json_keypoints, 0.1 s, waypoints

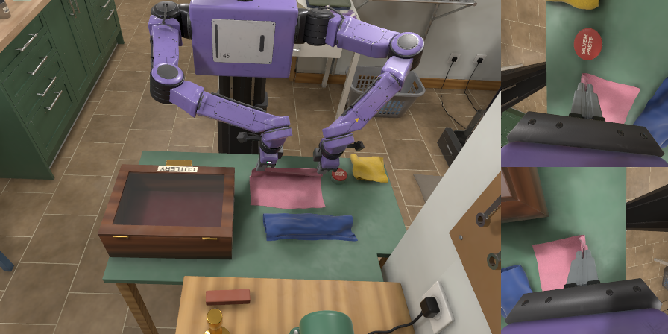R 405 72 75, -19 -16 -97, -98 -4 20, 3. L 408 276 75, -27 0 -96, 96 0 -27, 3. Base. Camera 1200 9 931, -68 2 -73, -1 100 4
{"right": {"points": [428.2, 90.7, 191.3, 416.6, 72.5, 72.7, 394.3, 71.6, 77.2]}, "left": {"points": [439.8, 276.3, 190.1, 418.7, 276.1, 71.5, 396.8, 276.2, 77.5]}, "base": [0.0, 0.0, 0.000]}

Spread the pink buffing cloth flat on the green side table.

{"right": {"points": [457.0, 95.5, 180.1, 438.7, 72.6, 63.1, 415.7, 72.0, 69.2]}, "left": {"points": [475.9, 277.1, 178.3, 445.9, 276.8, 61.5, 423.0, 276.7, 69.9]}}
